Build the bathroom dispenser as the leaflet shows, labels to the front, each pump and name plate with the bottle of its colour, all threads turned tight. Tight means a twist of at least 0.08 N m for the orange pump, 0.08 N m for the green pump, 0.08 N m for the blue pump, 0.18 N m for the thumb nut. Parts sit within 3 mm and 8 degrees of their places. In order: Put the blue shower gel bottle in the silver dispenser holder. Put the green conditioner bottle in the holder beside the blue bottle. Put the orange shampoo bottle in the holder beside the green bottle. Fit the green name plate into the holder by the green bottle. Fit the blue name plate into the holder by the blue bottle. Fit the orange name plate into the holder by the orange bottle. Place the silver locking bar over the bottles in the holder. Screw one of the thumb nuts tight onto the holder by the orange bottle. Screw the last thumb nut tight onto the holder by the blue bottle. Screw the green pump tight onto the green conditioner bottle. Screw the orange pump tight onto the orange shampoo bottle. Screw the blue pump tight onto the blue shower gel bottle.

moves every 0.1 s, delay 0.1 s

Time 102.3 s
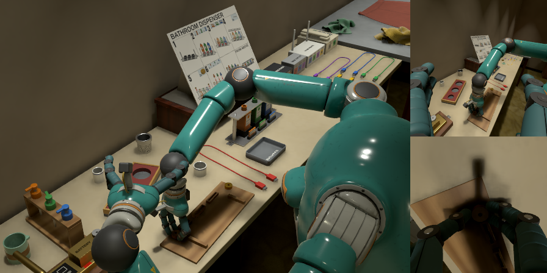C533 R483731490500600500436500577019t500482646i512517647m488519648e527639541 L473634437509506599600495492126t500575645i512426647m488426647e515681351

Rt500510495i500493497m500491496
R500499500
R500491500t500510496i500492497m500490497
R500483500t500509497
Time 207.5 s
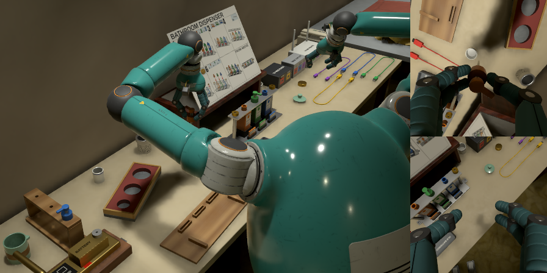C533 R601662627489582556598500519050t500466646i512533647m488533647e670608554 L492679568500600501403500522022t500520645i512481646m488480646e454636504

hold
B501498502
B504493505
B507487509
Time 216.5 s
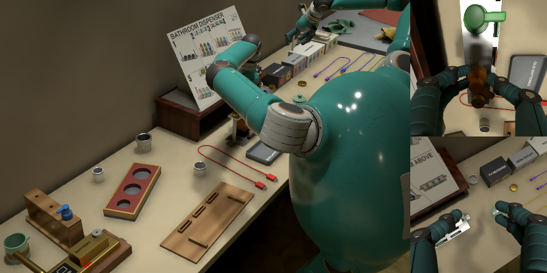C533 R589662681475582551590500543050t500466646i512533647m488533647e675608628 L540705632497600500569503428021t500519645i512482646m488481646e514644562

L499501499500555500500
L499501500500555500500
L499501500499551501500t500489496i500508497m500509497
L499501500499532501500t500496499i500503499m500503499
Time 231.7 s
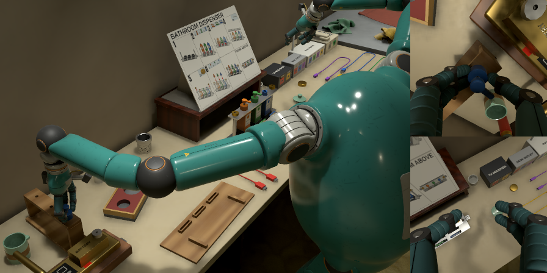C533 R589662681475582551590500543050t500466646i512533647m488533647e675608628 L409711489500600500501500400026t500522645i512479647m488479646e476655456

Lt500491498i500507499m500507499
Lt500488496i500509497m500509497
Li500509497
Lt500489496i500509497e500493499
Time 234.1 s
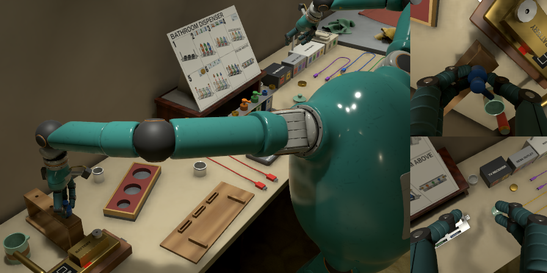C533 R589662681475582551590500543050t500466646i512533647m488533647e675608628 L409705489499600500501500400021t500520645i512481646m488482646e476632459

L500464500
L500464500
L502468504500502499500
L504473509500504499500
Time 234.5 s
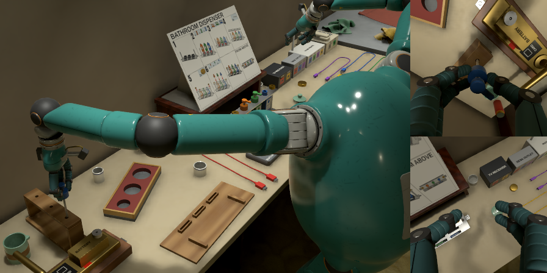C533 R589662681475582551590500543050t500466646i512533647m488533647e675608628 L409692489499600500501500400021t500520645i512481646m488482646e477628457

L515475519500509500500
L529474530500514500500
L543476532500518500500
L553480529500520500500
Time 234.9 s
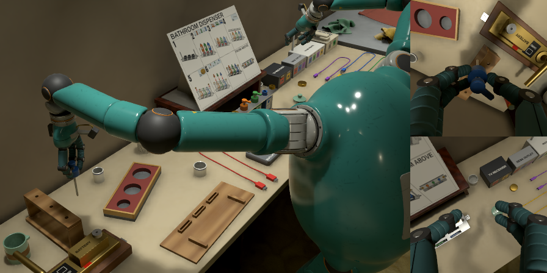C533 R589662681475582551590500543050t500466646i512533647m488533647e675608628 L418678499499600500484500401021t500520645i512481646m488482646e479625456

L560486524500521499500
L563491520500521499500
L565496518500521499500
L566500517500522499500
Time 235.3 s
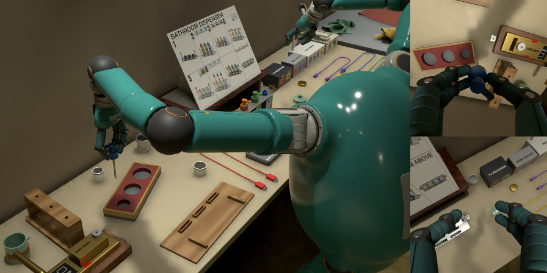C533 R589662681475582551590500543050t500466646i512533647m488533647e675608628 L444673509498600500454499411021t500520645i512481646m488482646e485619448

L565503518500522498500
L564505521500521498500
L560506529501522499500
L555506537501522499500
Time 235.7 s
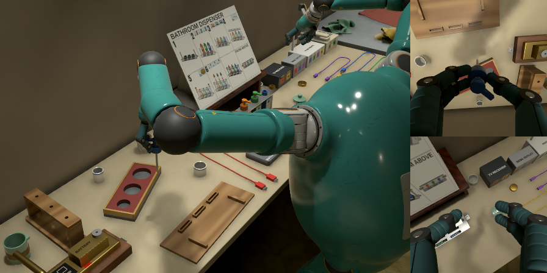C533 R589662681475582551590500543050t500466646i512533647m488533647e675608628 L472674517499600499428499430021t500520645i512481646m488482646e489617444

L544505548500520498500e469514545
L531503558500518498500e466515562
L517500565500515499500e472511570
L507498566500511500500e480510571
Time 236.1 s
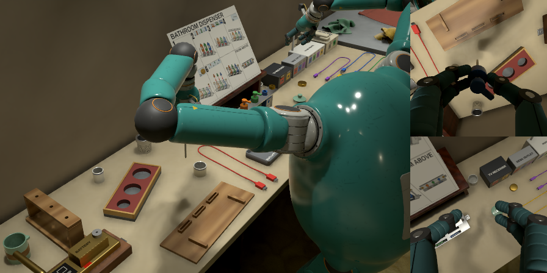C533 R589663681475582551590500543050t500466646i512533647m488533647e675608628 L489675539500600500411500454021t500520645i512481646m488482646e477622462

L498495566501508500500e489508569
L493495564501506500500
L492495554500504500500
L493496540
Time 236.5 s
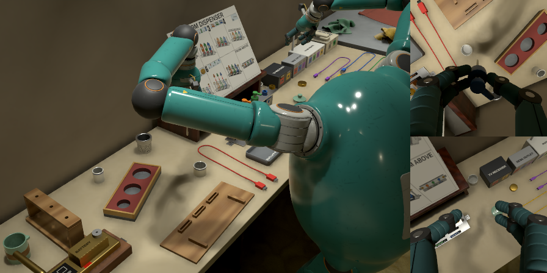C533 R589662681475582551590500543050t500466646i512533647m488533647e675608628 L488673568500600500406500465021t500520645i512481646m488482646e471626492

L495497522
L498499507
hold
hold
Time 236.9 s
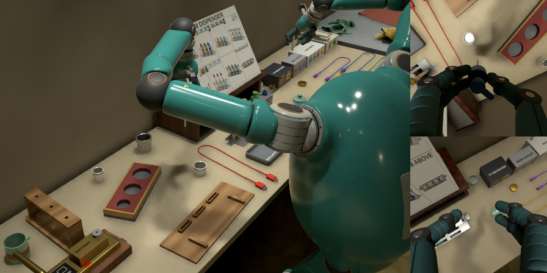C533 R589662681475582551590500543050t500466646i512533647m488533647e675608628 L486672576500600499406500465021t500520645i512481646m488482646e472627504

hold
B500498496
B501492488
B503484477
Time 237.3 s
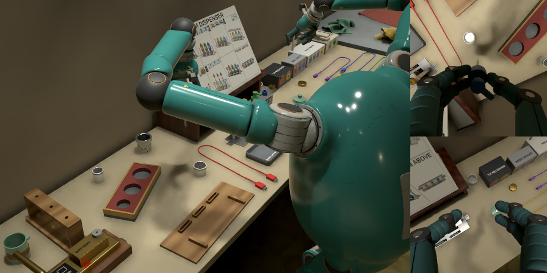C533 R591662682476582552590500543050t500466646i512533647m488533647e675608628 L487673577500600500406500466021t500520645i512481646m488482646e472627504

B505476467
B505471460
B505468457
B505468456
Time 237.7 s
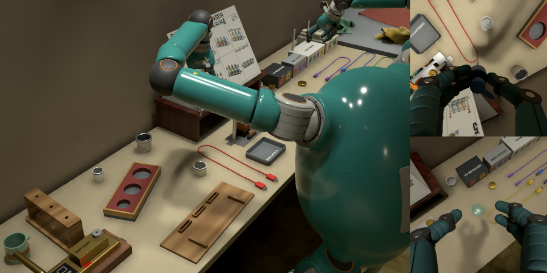C533 R616663691481582554594500533050t500466646i512533647m488533647e692608628 L501673597500600500403500476021t500520645i512481646m488482646e478627523

B505470458
B504473462
B503479470
L499500499 B503486480
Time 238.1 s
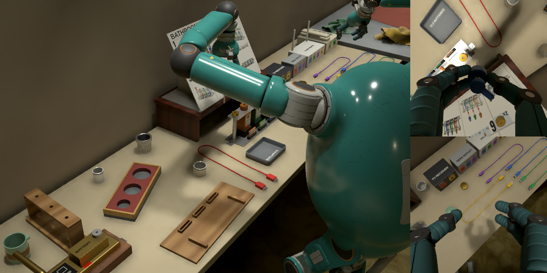C533 R643663697487582555597500522050t500466646i512533647m488533647e715608626 L519672617500600500401500487021t500520645i512481646m488482646e490627549

B501494491
hold
hold
hold
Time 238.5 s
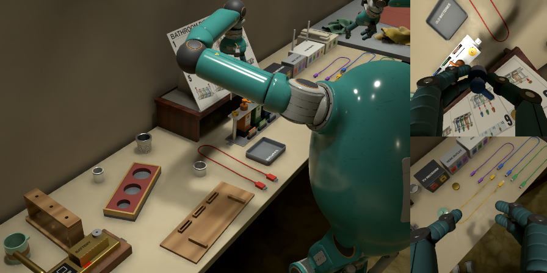C533 R652662698489582556598500519050t500466646i512533647m488533647e722608625 L525672622500600500400500491021t500520645i512481646m488482646e494627556

hold
hold
hold
hold
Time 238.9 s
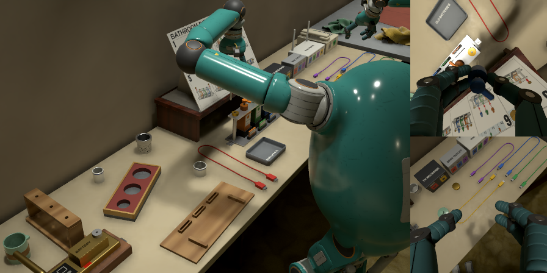C533 R652663698489582556598500519050t500466646i512533647m488533647e721608625 L525672622500600500400500491021t500520645i512481646m488482646e493627556

L508496508
L518493518
L530490529
L538490538
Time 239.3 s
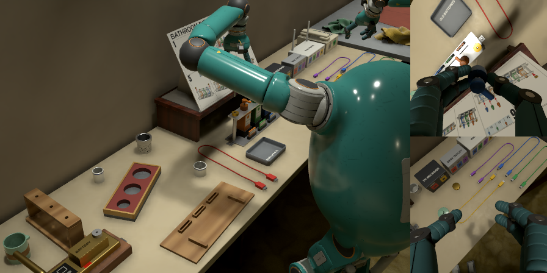C533 R652662698489582556598500519050t500466646i512533647m488533647e721608625 L530670627500600500400500491021t500520645i512481646m488482646e496626560

L542493544
L544499547499500501500
L543506547
L540512546500501501500
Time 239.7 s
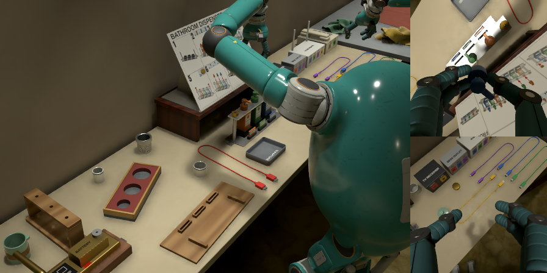C533 R652662698489582556598500519050t500466646i512533647m488533647e721608625 L549669647499600498400499491021t500520645i512481646m488482646e512625581

L532517540
L523521531
L511522517
L503520506
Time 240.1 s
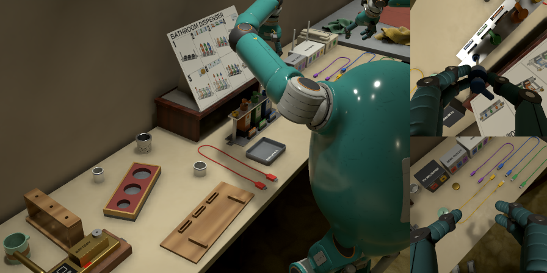C533 R652662698489582556598500519050t500466646i512533647m488533647e721608625 L562676662499600497400498492021t500520645i512481646m488482646e532628595

L499512501500500500500
hold
hold
hold
L501504500501498500500
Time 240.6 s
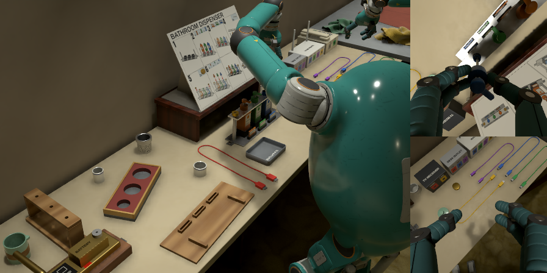C533 R652662698489582556598500519050t500466646i512533647m488533647e721608625 L562681663498600497400498492021t500520645i512481646m488482646e533631596

L501508500501496499500
L500510499500496499500
L500512499
L500520500500500500500
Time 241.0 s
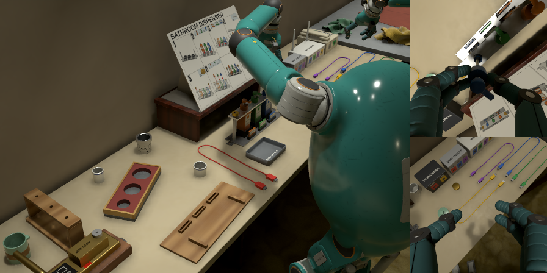C533 R652662698489582556598500519050t500466646i512533647m488533647e721608625 L562683663499600498401499487021t500520645i512481646m488482646e532633596

L500528501
L500532500
L500531500
L500523500
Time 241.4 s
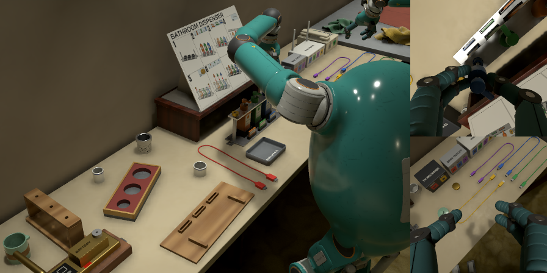C533 R652662698489582556598500519050t500466646i512533647m488533647e721608625 L562695663499600498401499487021t500520645i512481646m488482646e531638596

L500514500
L500506500
hold
hold
